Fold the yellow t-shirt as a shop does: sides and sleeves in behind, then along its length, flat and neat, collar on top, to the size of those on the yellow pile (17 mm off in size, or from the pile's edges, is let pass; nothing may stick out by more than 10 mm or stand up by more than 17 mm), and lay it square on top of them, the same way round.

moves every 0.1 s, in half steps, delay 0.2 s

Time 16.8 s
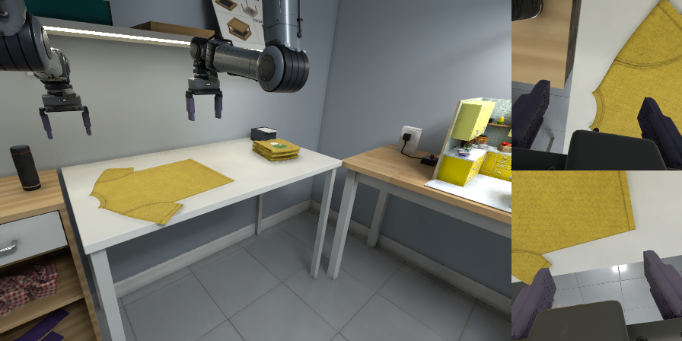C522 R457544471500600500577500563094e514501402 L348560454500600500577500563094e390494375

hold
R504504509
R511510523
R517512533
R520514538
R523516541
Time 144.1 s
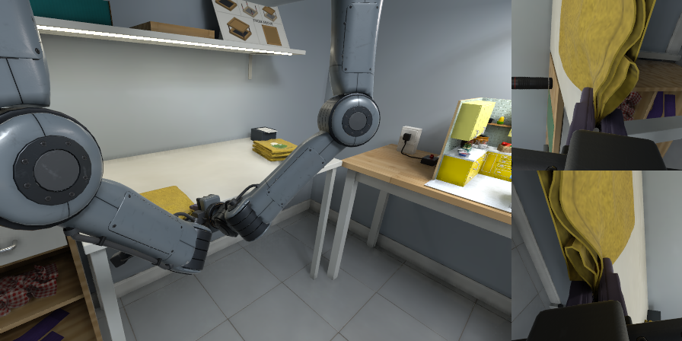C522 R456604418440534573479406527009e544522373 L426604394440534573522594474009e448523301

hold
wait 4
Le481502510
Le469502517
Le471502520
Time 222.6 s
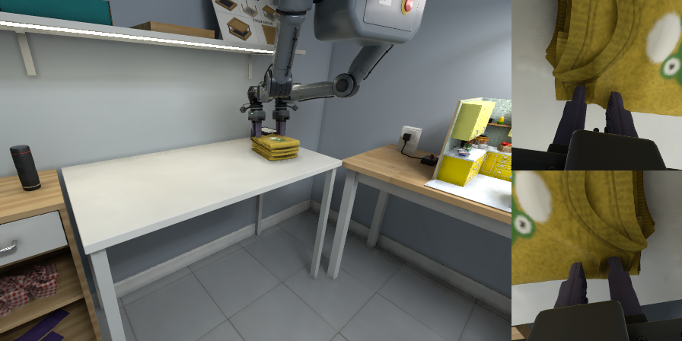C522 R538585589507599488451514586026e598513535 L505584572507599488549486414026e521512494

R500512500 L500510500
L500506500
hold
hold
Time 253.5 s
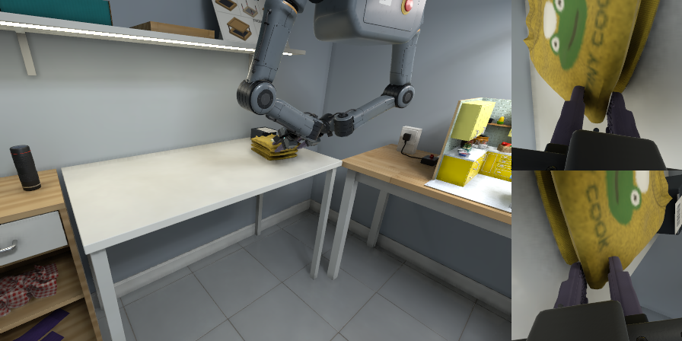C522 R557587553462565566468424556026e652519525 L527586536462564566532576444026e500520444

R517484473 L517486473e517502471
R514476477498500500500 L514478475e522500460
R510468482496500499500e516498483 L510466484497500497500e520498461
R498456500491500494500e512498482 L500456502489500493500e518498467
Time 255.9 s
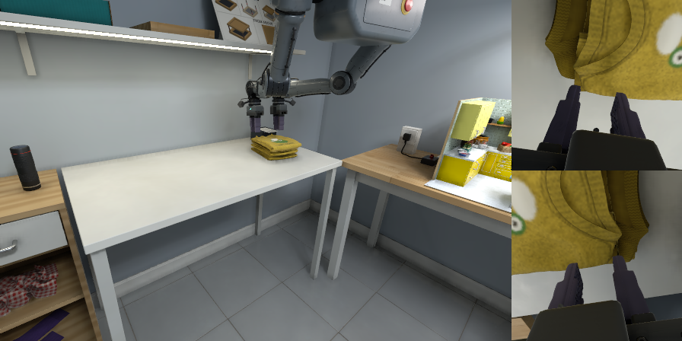C522 R535577590508599485451516585034e595511538 L503577572508599486549484414034e519512494

R499524514490502491500 L488524518487498493500
R497526514488500491500 L490526518486500490500
R499528506487500493500 L496528507487500493500
R500528498491500496500 L503528497491500496500
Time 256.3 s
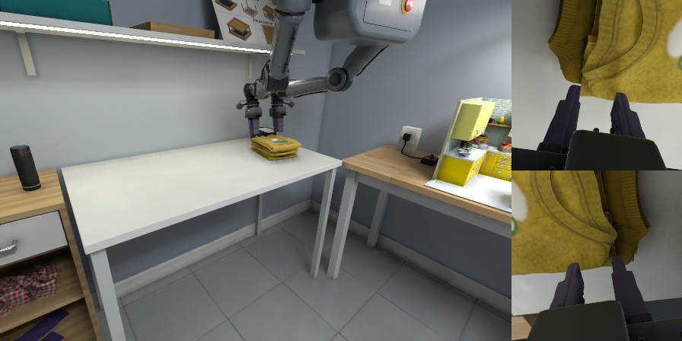C522 R535582593512597479452524584031e590506543 L501582575512597479548475416034e517505504

R500522498 L503522497
R501518496 L500518498
R501514496 L502514499
R500512498 L500510500
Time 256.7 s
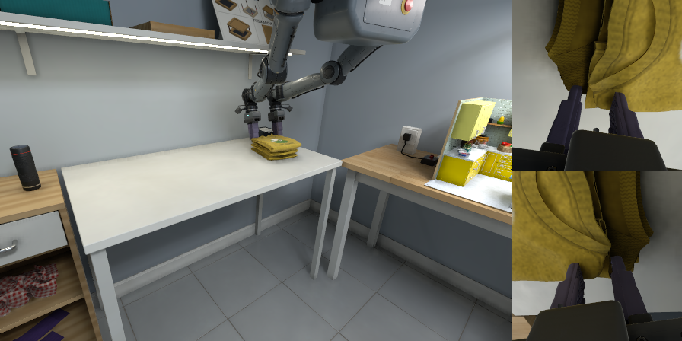C522 R535586592514596475453529583031e586501546 L502586575514596475548471417031e517501508

R500508500 L500508500
R500506498
hold
hold
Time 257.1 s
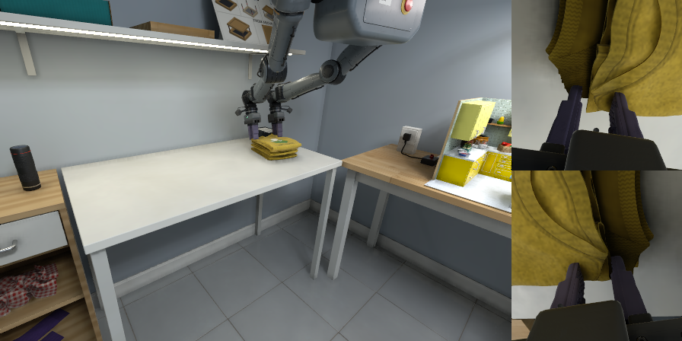C522 R535588592514596475453529583031e585501547 L502588575514596475548471417031e516501509

hold
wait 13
R503504497497498497496 L503502497497500497496
R503504495493498496490 L503502495495500495492
R503504495493500496490 L503502495495502497500
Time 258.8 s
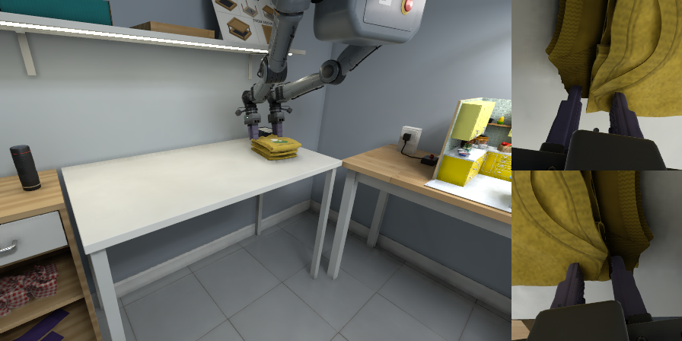C522 R535588592515596474453530583031e585500548 L502588575515595474548470417031e516500510

R505504495495500497500 L503502495495502497488
R505500497497500497497 L503500497495500497500
R503500497
L501500496
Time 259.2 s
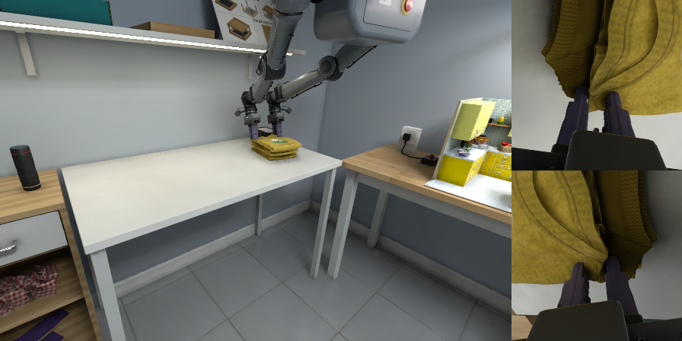C522 R535588592517594471453534582021e583496551 L502588574517594471546466418020e515497513

R503502497500500500496
R502502499500500500508
R502502500500500500497 L500502498500500500495
hold
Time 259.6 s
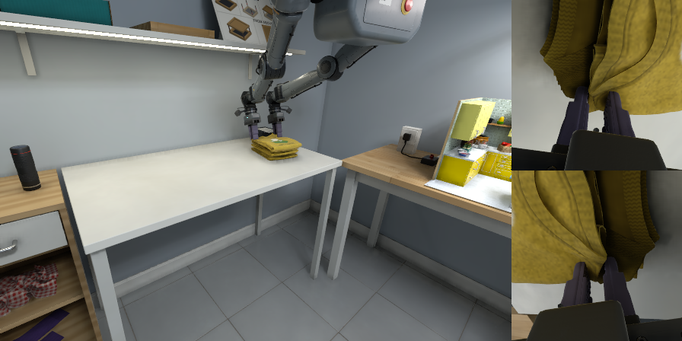C522 R536588591517594470453534582018e583497550 L502588574517594470546466418020e515497513

R500500498 L500500498
hold
hold
hold
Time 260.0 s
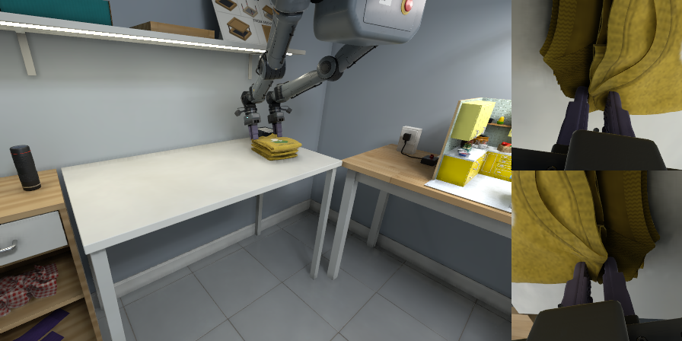C522 R536588591517594470453534582015e583497550 L502588574517594470546466418016e515497512

R502502500500500500495 L500500500500500500496
hold
L502500499
R500502500502500500494 L502500499500500500496
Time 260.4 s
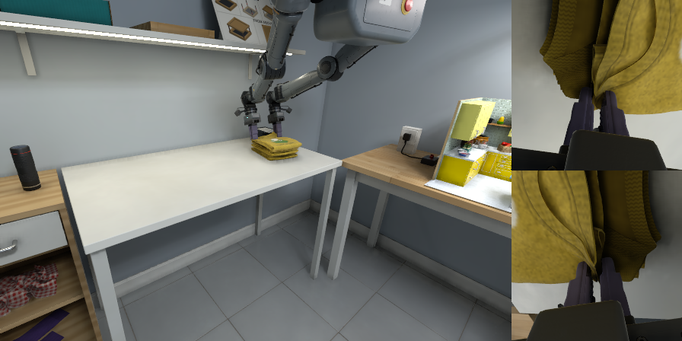C522 R536588591517594470453535581012e583497550 L502588574517594470546466418011e515497512

R500502500502500500494
R502502499 L500502498
hold
hold
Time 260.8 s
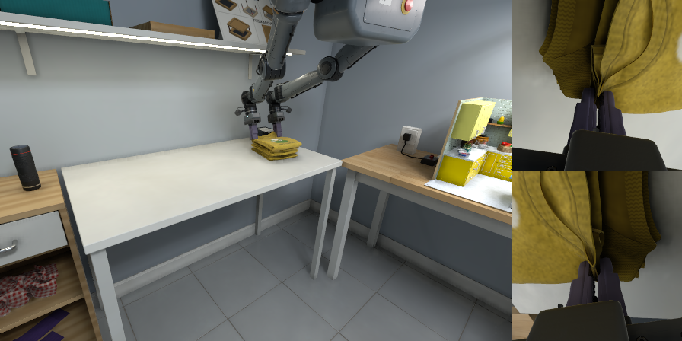C522 R536587591517594470453534582008e583498549 L502588574517594470546466418007e515498512

L500502498
hold
hold
hold
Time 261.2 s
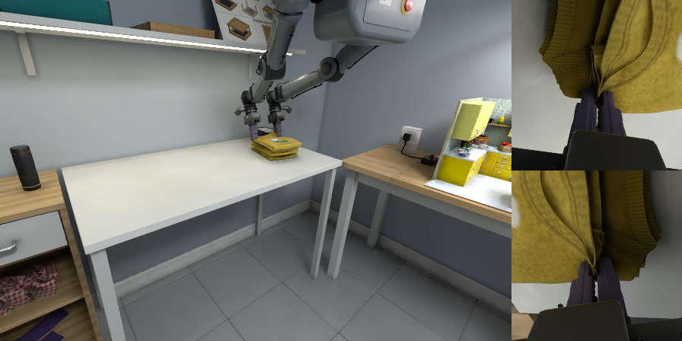C522 R536587591517594470453534582008e584498549 L502588574517594470546466418007e515498512

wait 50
R502500500 L502498499
R502496500 L502496499501500502500
R501494502502500500500 L500494500
R499492506503500503500 L499490504503500503500
R498490510503500503500 L500490510
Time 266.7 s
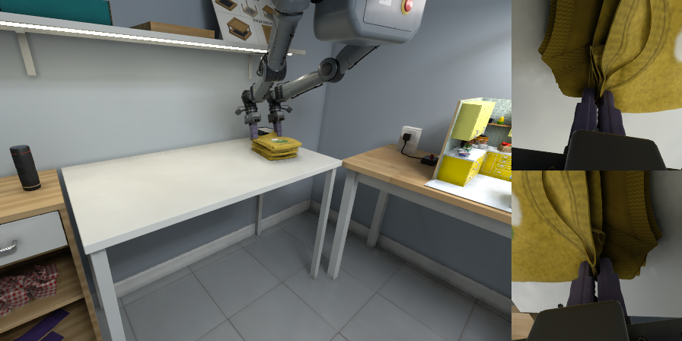C522 R536587591517594470453534582008e584499549 L503587573516594471547467418006e516499511

R502492511504500501500 L501494513504500501500
R501494515505498503500 L498494516505500503500
R498498516 L499498514505500503500
R499500514504500501500 L501498513
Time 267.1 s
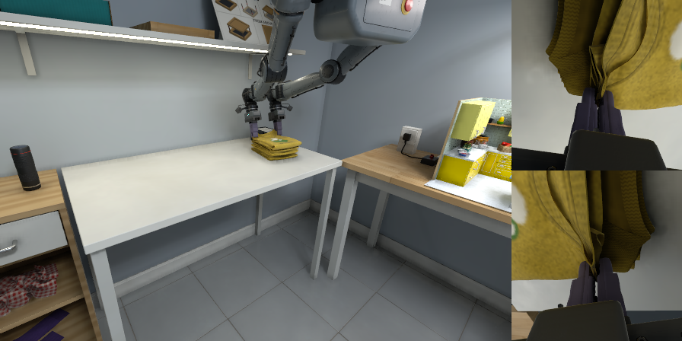C522 R536585594515595474452530582008e586501548 L502585576514595474547470417006e517500510

R497498514506500501500 L499498514503500503500
R500502510505500503500 L498502510503500503500
R501504506 L499504506504500501500
R499502506 L499502506
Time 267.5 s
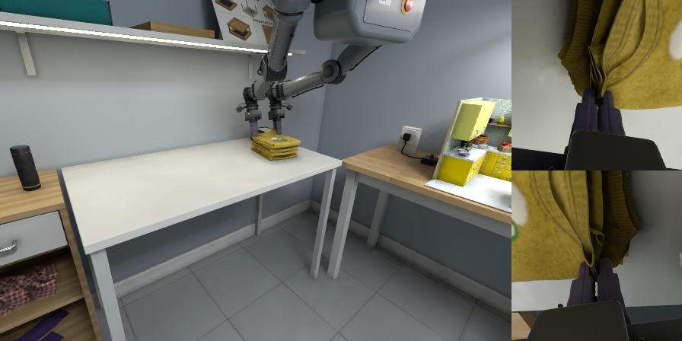C522 R535585596514596477452527583008e586500548 L502585578513596476548473416006e517499511

R497500503502500500500 L499502504
hold
R500502500
hold
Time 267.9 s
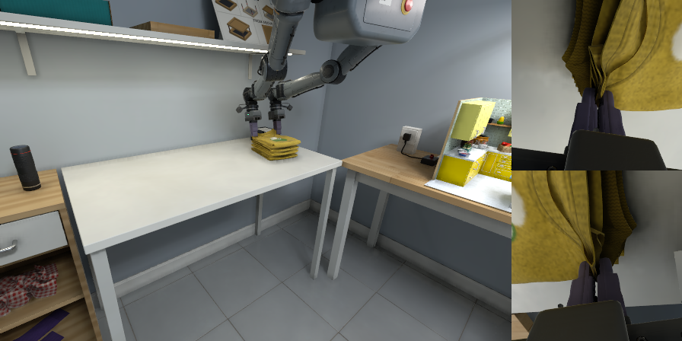C522 R535585597513597478452526584008e586501548 L502585579513597478548474416006e517499511

hold
hold
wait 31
L498500501
L497500503
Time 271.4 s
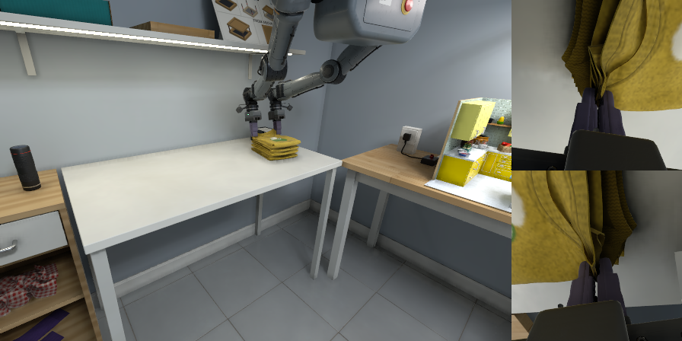C522 R535585597513597478452526584008e586500548 L502585579513597478548474416006e517499511

R500500500 L497500503
R500500498 L497500503
L495500503
R498500500 L495500505
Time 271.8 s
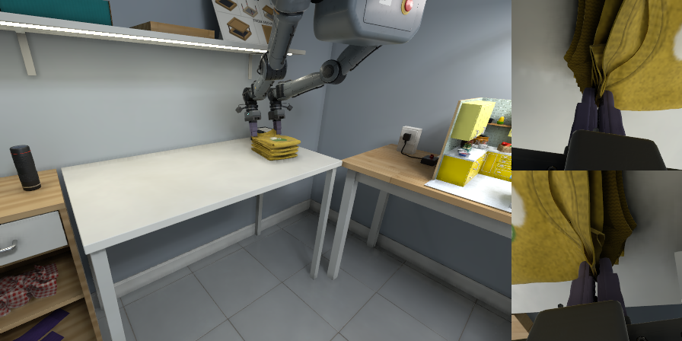C522 R535585597513597478452526584008e586501548 L501585580513597478548474416006e516498512

R498500500
hold
hold
hold
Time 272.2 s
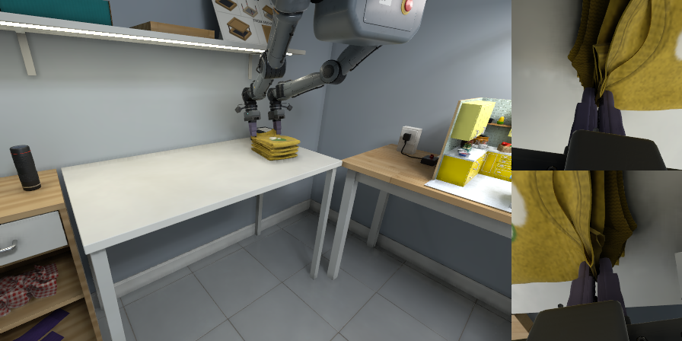C522 R535585597513597478452526584008e586501548 L501585580513597478548474416006e515496513

L498500501
hold
hold
hold
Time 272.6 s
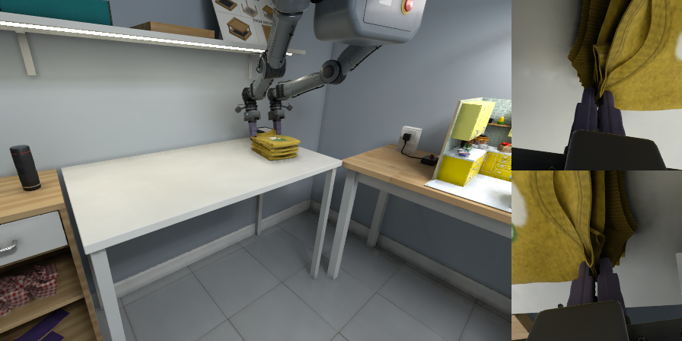C522 R535585597513597478452526584008e586501548 L501585581513597478548474416006e515496514

R500502500 L500502498
R500504500500502502500 L500504498
R500504498 L503504497
R500506498500500500504 L503504497500500500506
hold
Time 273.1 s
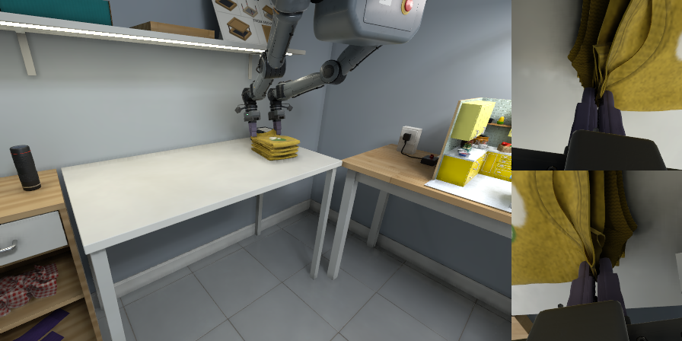C522 R535586597512597478452526584008e586501548 L501586580513597478548474416006e515497513

hold
hold
hold
hold
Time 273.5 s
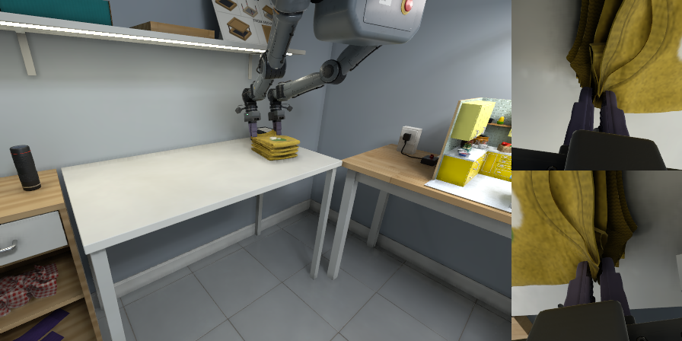C522 R535586597513597478452526584012e586500548 L501586580513597478548474416012e516497513

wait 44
R500500500500500500507 L500500500500500500507
R498502501 L498502501
R497502505500500500514 L497502505500500500514
R496502507 L496502507
R496502507500500500517 L496502507500500500515
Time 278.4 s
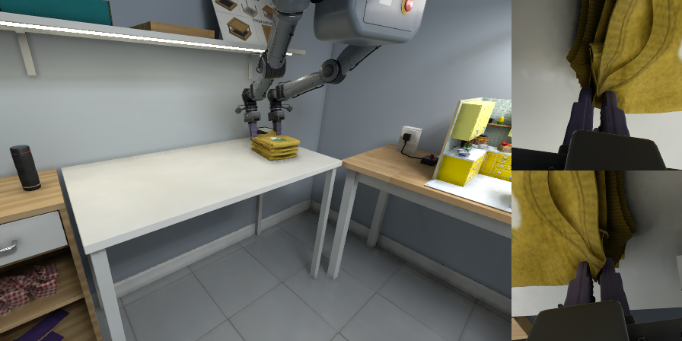C522 R535586597513597478452526584016e585499549 L501586580513597478548474416018e515495514

R497502505 L496502507
R495502505 L496502507
R497502505 L497500505
R497500505 L497502503
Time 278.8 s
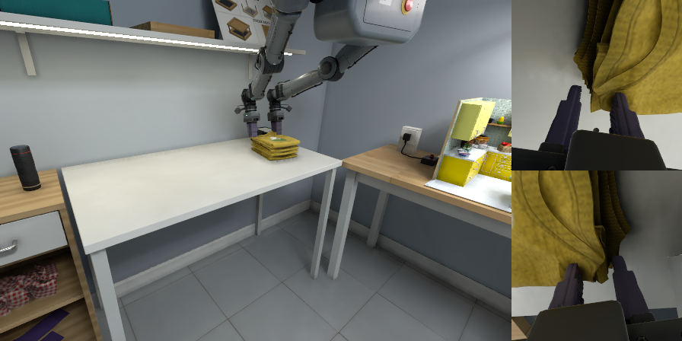C522 R534587598513597478452526584033e584497552 L500587582513597478548474416033e513491518

L499500504
hold
L500500500
hold
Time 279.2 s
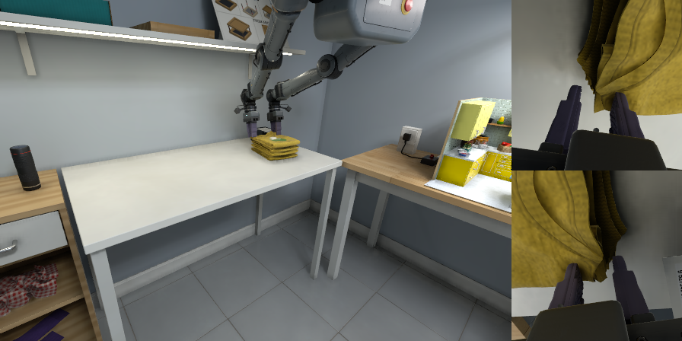C522 R533587599513597478452526584033e583495553 L500587583513597478548474416033e512489519

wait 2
R500496502 L498496500501498502500
R501492502504500501503e503514486 L498492501503498503503
R504486501509500504500 L499488498509500506500
R501478494515500508511 L501478494514500510511
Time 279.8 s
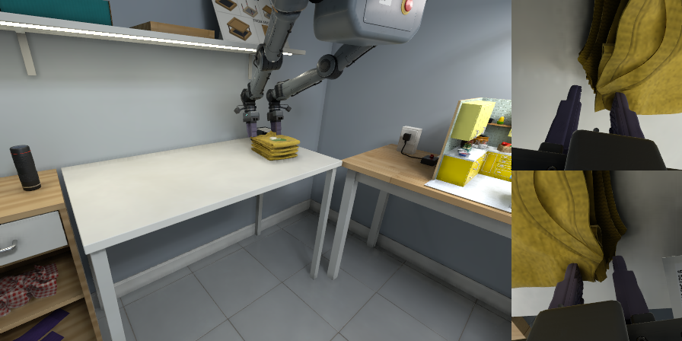C522 R533587599513597478452526584033e583495553 L499587583512597478549475416033e513491518

R507470487516500510500 L512472486517500508500
R508466483518500510512 L512464486518500510521
R511460478518500510500 L515460481518500510500
R513458472517500508514 L521458474516500510514
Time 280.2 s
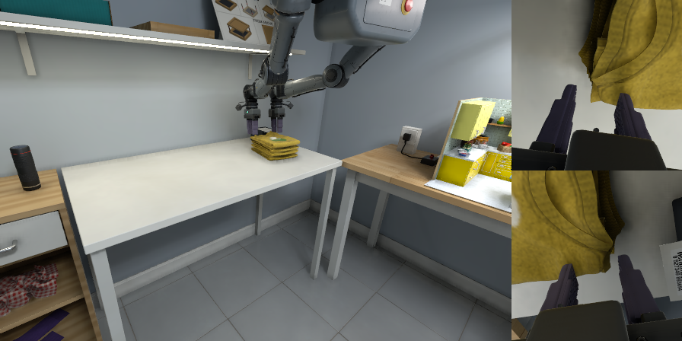C522 R534582598507599487451515586044e590506543 L500582582507599488550486415044e518504506

R515464471513500507500 L527464465513500507500
R513472472511500507500 L528470459511500507500
R509484481507500504500 L519484472
hold
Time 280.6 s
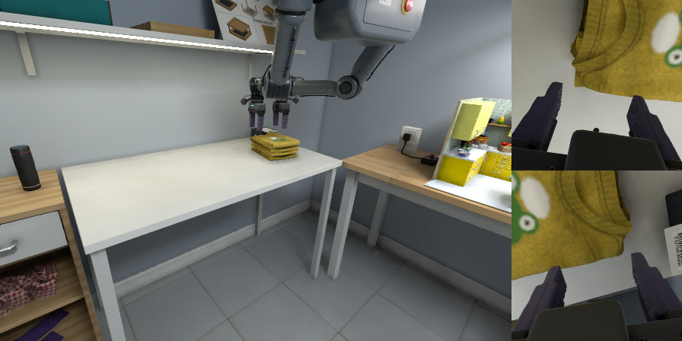C522 R537573593500600500450500587070e603515534 L504573576500600500551501414070e519515489

hold
hold
R495516511491498494486 L500500498
R489530522482498490464
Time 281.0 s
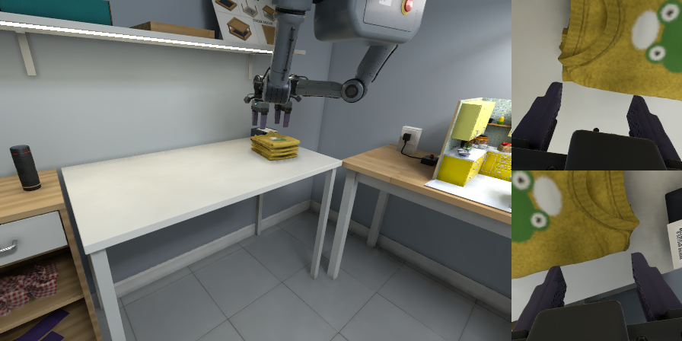C522 R538571591498600503451496587070e607517533 L506571573498600503551504414070e518517484

R485534521482500490500
R491538510485500492460
R498536501489500495473
R498530500495500497500
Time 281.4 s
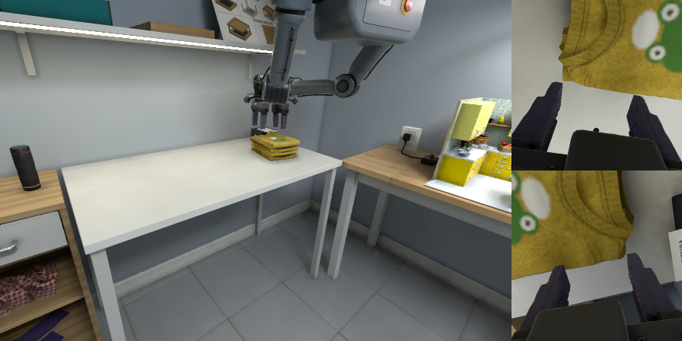C522 R536577594505600491450510586048e596511538 L506571573498600503551504414070e518517484

R498526501
R500524502
R500518502
R500512502
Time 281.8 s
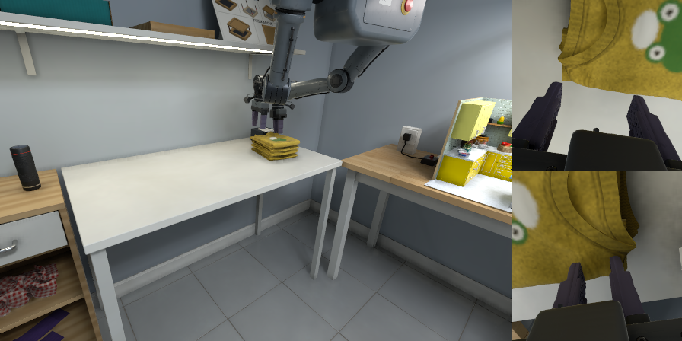C522 R535584594507599488450514586028e592509540 L506571572498600503551504414070e518517484

R500510500
R500508500
hold
hold
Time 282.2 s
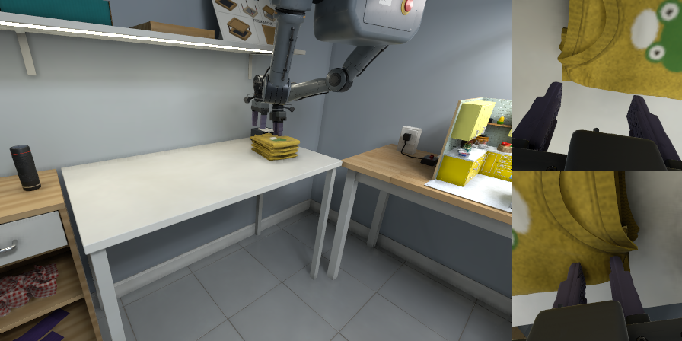C522 R535587595507599488450514586028e592508540 L506571573498600503551503414070e518517484

hold
hold
hold
R502504499500500500504
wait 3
R500502500498500500504
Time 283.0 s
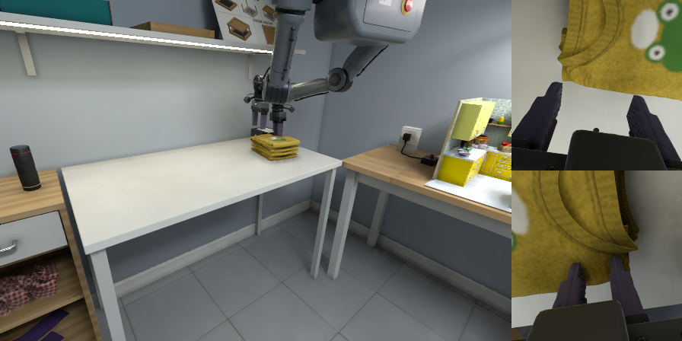C522 R535587595507599488450514586031e592508540 L506571573498600503551503414070e518517484

R500502502
R499502504500500500505
R499504504
R497502503
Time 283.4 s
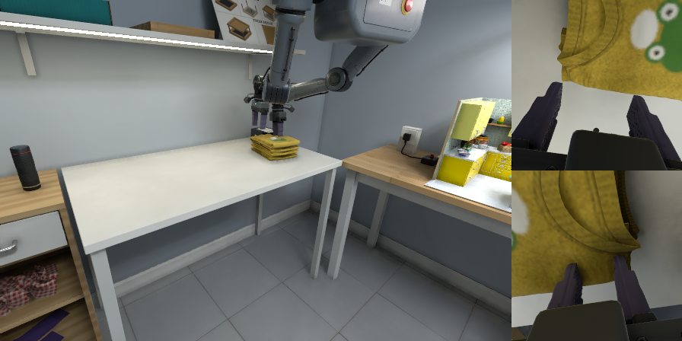C522 R535587595507599487450515585035e591508540 L507571573498600503551503414070e518517484

R497502503
R499502504
hold
hold
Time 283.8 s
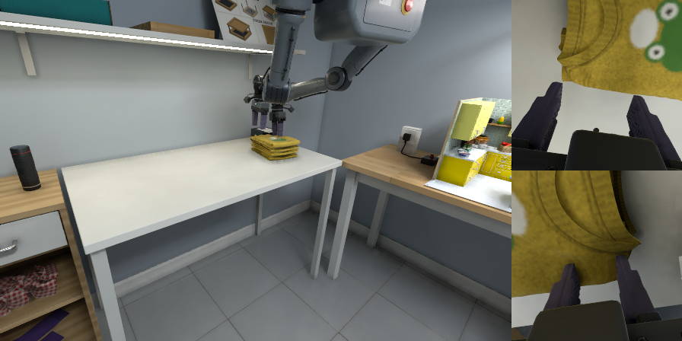C522 R534587595507599487450514586040e590507541 L507571573498600503551503414070e518517484

hold
R500498500502502499500
R500494500
R502490500502500500500
R502484500503500503506
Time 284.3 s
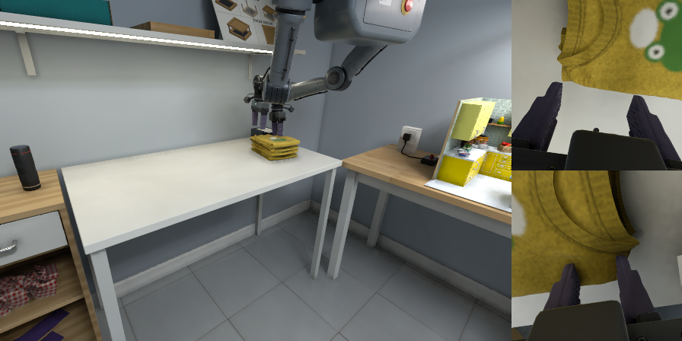C522 R534587596507599488451514586040e590507541 L506571573498600503551503414070e518517484

R503476497507500504500
R506468493511500505518
R511458490513500507500
R516454485511500507520
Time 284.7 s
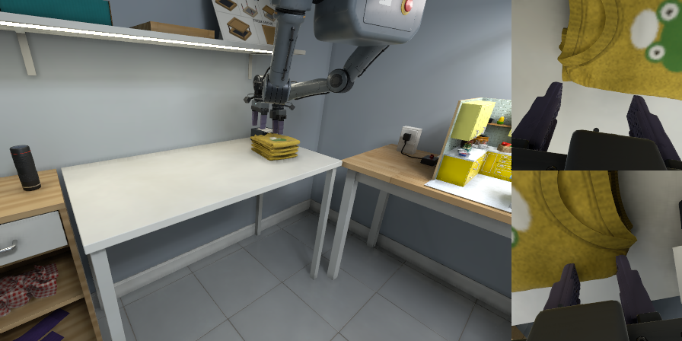C522 R535583595505599491451510586040e594510539 L506571573498600503551503414070e518517484

R520456478513500507500
R518462476513500507500
R510480482507500504500
R503494497
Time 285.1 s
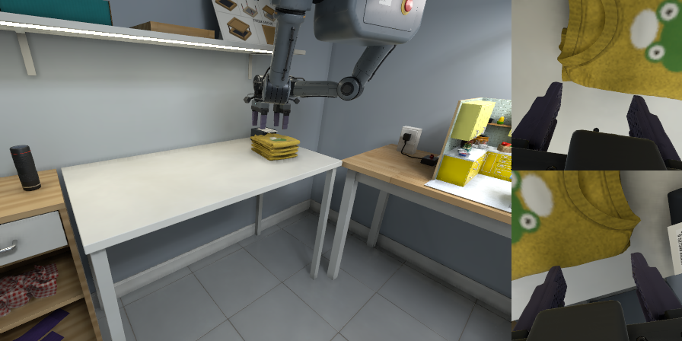C522 R538572591499600503450497587070e608518533 L506571573498600503551503414070e518517484

hold
R500500500
hold
hold
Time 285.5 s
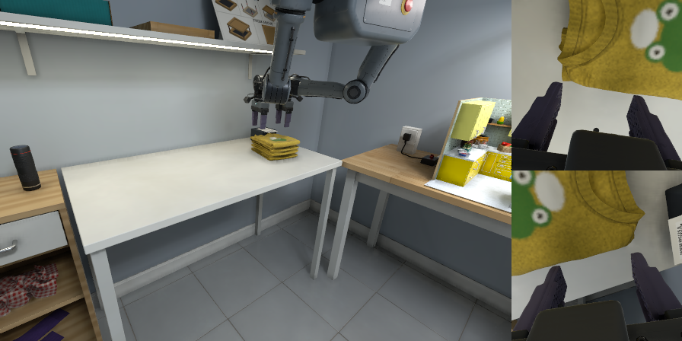C522 R539570590498600505451495587070e609518532 L506571573498600503551503414070e518517484

R510494486505500505505 L509494480507502504505
R523488471510500509512 L518488459515502508512
R536490451514500510500 L529488439519502509500
R538486445518500510518e586514475 L531484438520502511518e473516415
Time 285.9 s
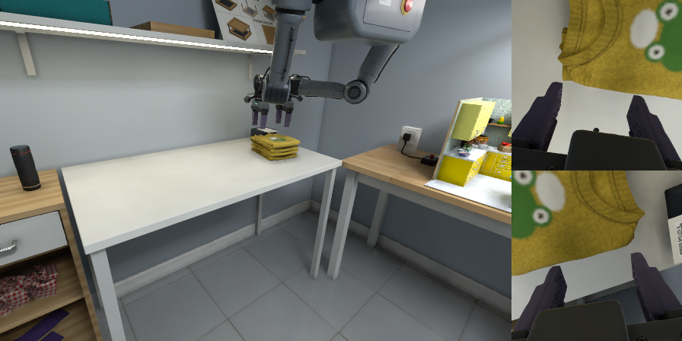C522 R540569590496600506451493587070e611519531 L507570571497600505550506414070e518518481

R542486438520500511500e594508484 L532484434520500511500e456508417
R542486436520500511510e604500494 L535486430518500510511e441500418
R543486432518500510500e605490515 L538486427518500510500
R543484434518498510500e599478542 L537484431518500510500
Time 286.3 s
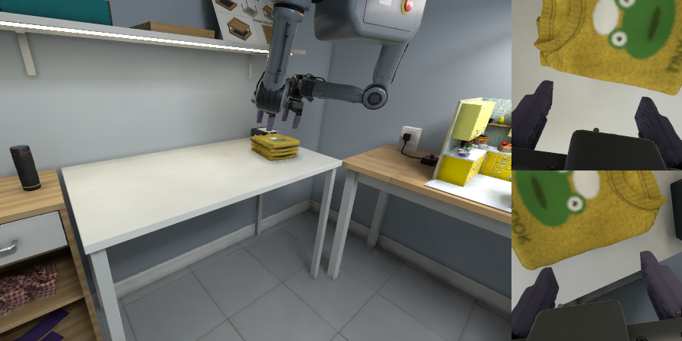C522 R549566575487597522452475584093e636522525 L515566555488597522548525416093e508522457

R539488441517498508500e579468564 L531486440516500510500
R532490450513500507500e558458586 L527490449513500507500
R527490457509500506500e536450605 L523490454509500504500e401446534
R523492462507500504500e512444612 L522492460507500504500e410442548
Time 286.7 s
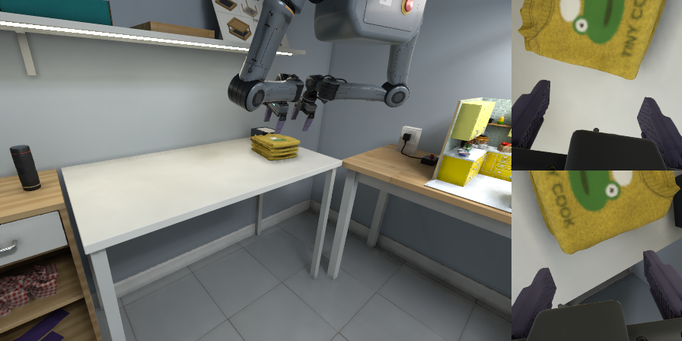C522 R559563561480592534454461579094e655515540 L523563540480592534545540420093e484514454

R519492465505500503500 L517492465507500504500e429440565
R518492467505500503500 L518492467505500503500e446440578
R519492463505500503500e441428607 L521494466505500503500
R521492466505500503500 L521492466505502503500
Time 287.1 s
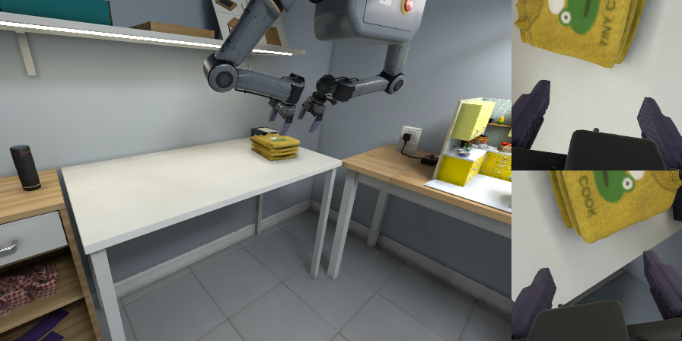C522 R564562553477589539456455577094e655505559 L527562532478589540544546423093e470503464

R523494475505500503500 L513494470505500503500
R513496487504500501500 L504496482
R501498496
hold
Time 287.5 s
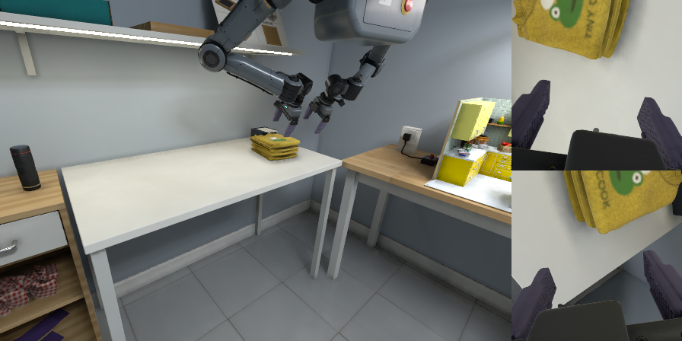C522 R570560546474586543458450575094e637486582 L530561523475586544543550425093e464487488

hold
hold
hold
L501500502
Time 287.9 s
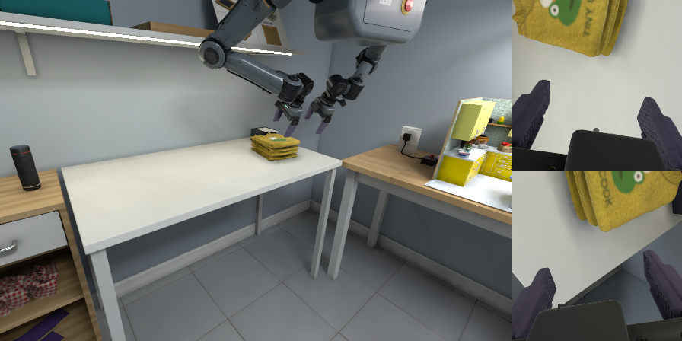C522 R569560546475587543457450575094e637487582 L530560523475587544543550425093e464488487

R498500501 L501500504
hold
hold
hold
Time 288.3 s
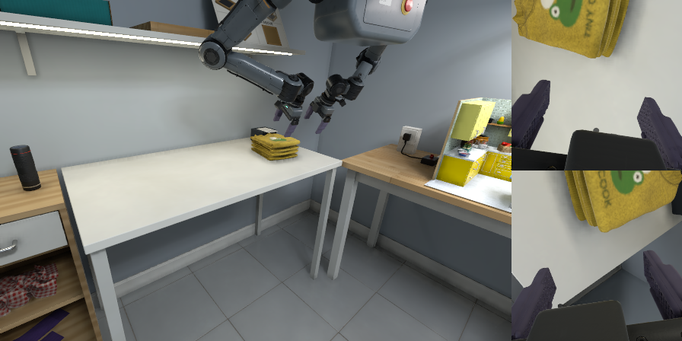C522 R569560546475587543457450575094e637487581 L530560524475587544543550425093e464488487

hold
hold
hold
hold
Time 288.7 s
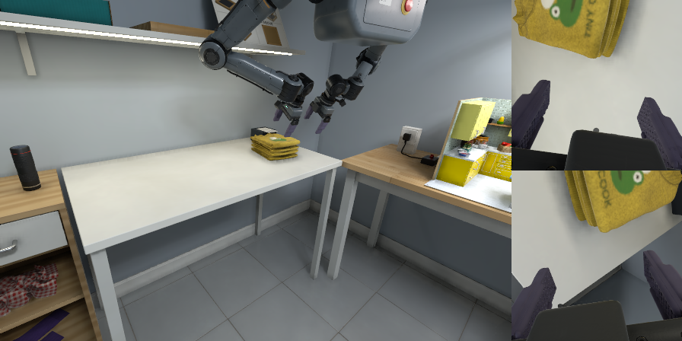C522 R569560546475586543457450575094e637487581 L530560524475587544543550425093e464488487

hold
hold
hold
hold
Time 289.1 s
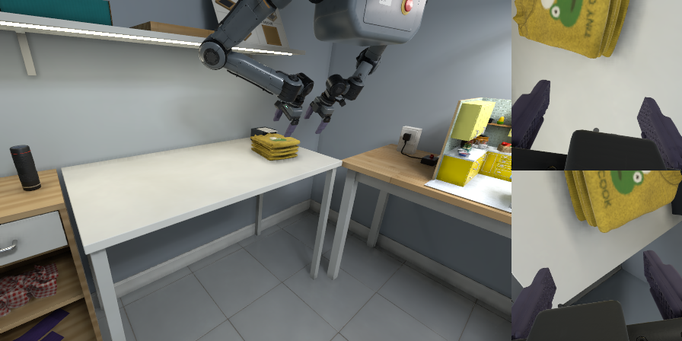C522 R569560546475586543457450575094e637487581 L530560524475587544543550425093e464488487

done
